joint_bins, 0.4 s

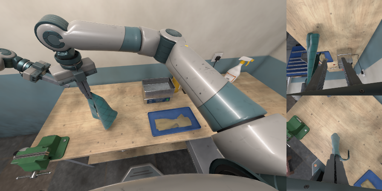R joints 98 -7 -78 93 94 -95 65, 470 208 1244, 6 11 -99, 59 -81 -6, 2. L joints 97 60 -104 71 -33 82 -87, 636 376 1199, -6 -77 -63, 100 -3 -6, 43. Torso joints 859. Base. Head -8 48. Camera 135 -7 1582, 66 -10 -75, -14 -99 0

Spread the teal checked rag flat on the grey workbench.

128 146 134 133 135 118 75 9 107 136 135 137 139 110 109 86 128 128 128 128 128 128
